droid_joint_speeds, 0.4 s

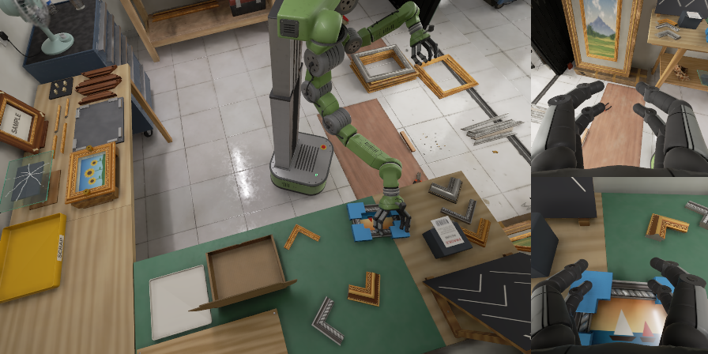R joints 36 -6 52 49 -19 -59 144, 510 -642 67, 30 -76 -58, -90 -42 9, 88, tips 18 -52 146, 18 52 147, -18 52 146, -18 -52 147. L joints 34 -20 68 63 92 -111 60, 557 266 180, 61 -59 -53, -70 -72 0, 44, tips 18 30 147, 18 -30 147, -18 -30 147, -18 29 147. Torso joints 745. Base. Camera 174 -1047 1162, -20 41 -89, 95 30 -8

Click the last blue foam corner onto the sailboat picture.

[0.00, 0.04, -0.10, -0.05, -0.10, 0.11, 0.06, 0.30, 0.000, 0.000, 0.000, 0.000, 0.000, 0.000, 0.000, 0.000, 0.000, 0.000, 0.000, 0.000, 0.00, 0.00, 0.00, 0.00, 0.00, 0.00, 0.00, 0.65, 0.000, 0.000, 0.000, 0.000, 0.000, 0.000, 0.000, 0.000, 0.000, 0.000, 0.000, 0.000, 0.000, 0.000, 0.000, 0.000]
